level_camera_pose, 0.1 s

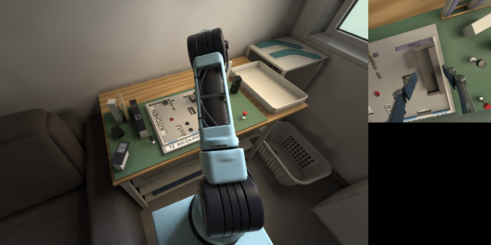R 114 630 721, 0 100 0, 91 0 41, 74. Base. Camera 730, 0 78 63, 100 0 0
R528658430500600500591500541074 B500500500

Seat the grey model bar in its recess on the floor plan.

R523650426500600500592500538071
